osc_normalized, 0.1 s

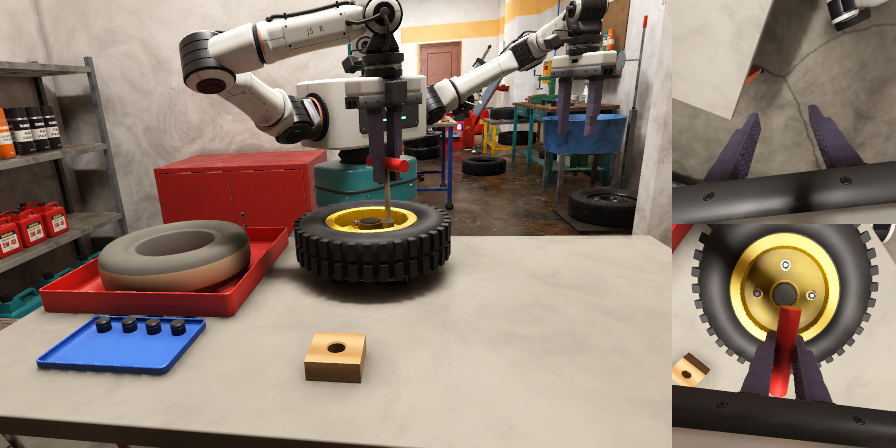R 399 -254 1049, 1 0 -100, 13 99 0, 21. L 468 283 1078, 0 0 -100, -97 25 0, 62. Base. Camera 970 -781 1197, -78 56 -29, 60 80 -6

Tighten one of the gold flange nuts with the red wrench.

[-0.002, 0.002, -0.001, 0.003, 0.005, 0.292, 1.00, 0.000, 0.000, 0.000, 0.000, 0.000, 0.000, 0.04, 0.000, 0.000, 0.000]
